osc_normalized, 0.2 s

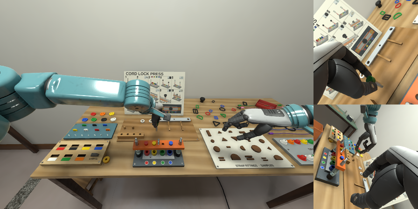R 441 -270 202, 15 35 -93, 37 85 38, 26, tips 15 19 124, 15 75 125, 6 44 74. L 533 0 158, 0 -1 -100, -94 33 0, 4, tips 15 -33 125, 16 -60 126, 7 -45 63. Base. Head 0 35. Camera 199 0 498, 81 0 -58, 0 -100 0

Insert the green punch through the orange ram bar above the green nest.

[0.000, 0.000, 0.000, 0.000, 0.000, 0.000, 0.47, 0.000, 0.000, 0.000, 0.000, 0.000, 0.000, 0.000, 0.000, 0.000, -0.233, -0.098, 0.022, 0.000, 0.000, 0.000, 1.00, 0.000, 0.000, 0.000, 0.000, 0.000, 0.000, 0.000, 0.000, 0.000, 0.000, 0.000, 0.000, 0.000, 0.000]
